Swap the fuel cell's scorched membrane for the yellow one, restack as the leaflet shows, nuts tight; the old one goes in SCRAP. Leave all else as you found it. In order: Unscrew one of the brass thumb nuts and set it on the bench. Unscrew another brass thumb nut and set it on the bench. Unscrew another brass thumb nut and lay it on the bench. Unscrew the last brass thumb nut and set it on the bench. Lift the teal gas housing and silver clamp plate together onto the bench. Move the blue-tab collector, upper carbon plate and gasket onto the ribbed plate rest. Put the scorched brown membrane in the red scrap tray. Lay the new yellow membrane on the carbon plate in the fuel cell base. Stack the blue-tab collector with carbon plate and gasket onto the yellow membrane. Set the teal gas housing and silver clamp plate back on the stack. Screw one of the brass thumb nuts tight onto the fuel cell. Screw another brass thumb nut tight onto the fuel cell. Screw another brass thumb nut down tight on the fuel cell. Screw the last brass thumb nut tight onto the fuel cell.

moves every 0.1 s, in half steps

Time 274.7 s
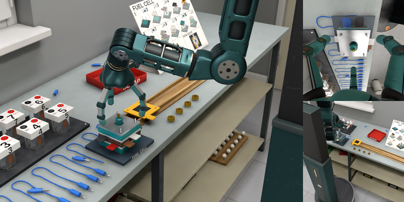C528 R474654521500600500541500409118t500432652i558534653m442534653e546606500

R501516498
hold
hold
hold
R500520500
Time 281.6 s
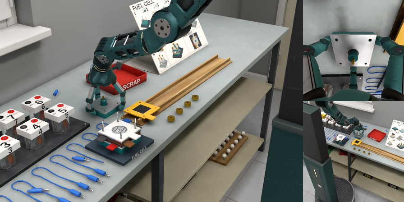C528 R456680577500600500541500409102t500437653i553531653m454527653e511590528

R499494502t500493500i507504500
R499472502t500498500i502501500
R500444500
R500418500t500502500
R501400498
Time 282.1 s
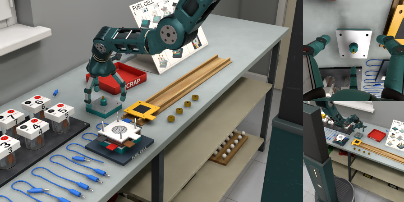C528 R456668577500600500541500409119t500432653i559534653m442534653e516594525

R501394498
R501400494
R505414480
R514436459
R521462433
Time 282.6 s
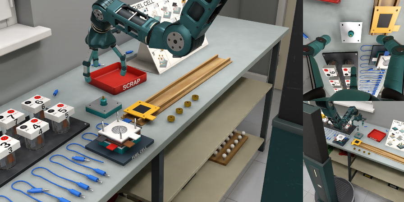C528 R458644573499600500541501409118t500433653i558534653m442534653e520597521

R525482414
R530496403
R532500400
R533500398
R532502400
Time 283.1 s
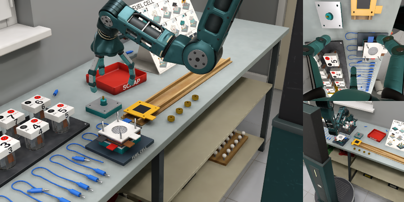C528 R466641546499600501541501409118t500433653i558534653m442534653e533604507

R532504402
R530506406498498499500
R525522422
R519544439
R511570464
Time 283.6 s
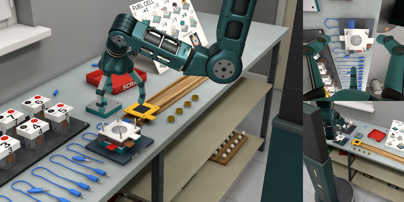C528 R474647523500600501542501409118t500433653i558534653m442534653e545606500

R505586484
R500580496
R500560500
R500532500
R500510500
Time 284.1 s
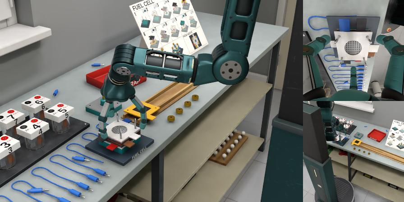C528 R474664521500600500542500409118t500433653i558534653m442534653e548607500

R500500500
hold
R500502500
R500516500
R500528500
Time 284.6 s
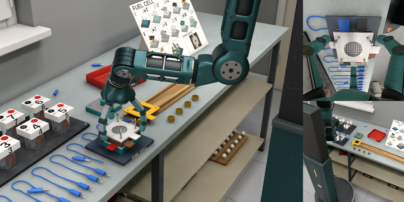C528 R474667521500600500542500409118t500433653i558534653m442534653e548607500

R500528500
R500522500
R500512500
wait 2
Rt500502500i498499500m502499500
Rt500508500i493496500m507496500
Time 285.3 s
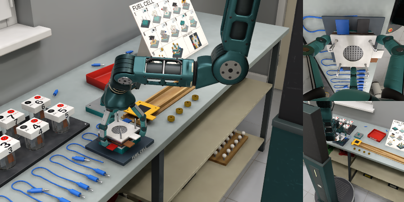C528 R474671521500600500542500409116t500434653i557533653m442533653e547607500

Rt500511500i490494500m510494500
Rt500510500i490494500m510494500
Rt500501500i496498500m504498500
Rt500498500i496498500m502499500
Rt500502500i491495500m506497500
Rt500507501i488493500m509495500
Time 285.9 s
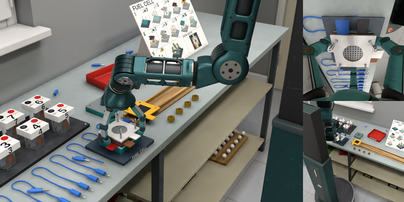C528 R474671521500600500542500409100t500439653i551529652m453527653e547607500

hold
Rt500514500i485491499m511494499
Rt500513499i485491499
Ri485491499
Ri485490498m509494498
hold
Ri485490499m508494499
R500496500i485490499m508494499
R500492500i485490499m508494499
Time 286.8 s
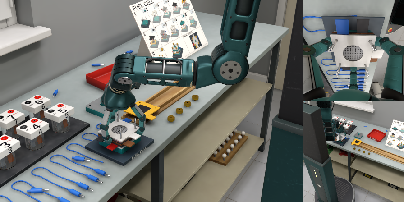C528 R474670521500600500542500409095t500440653i549529652m457525652e547607500

R500486500i485490499m508494499
R500482500i485489499m508494499
R500488500i485489499m508494499
R500494500i486489499m508493499
Ri486489499m508493499
Ri486489499m507493499
R500496500i486489499m507493499
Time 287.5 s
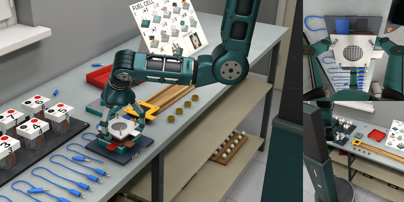C528 R474668521500600500542500409095t500440653i550529652m457525652e548607500

R500482500i486488499m507493499
R500466500i486488499m507493499
R500460500i486488499m507493499
R500460500i486488499m507493499
R500462500i486488499m507493499
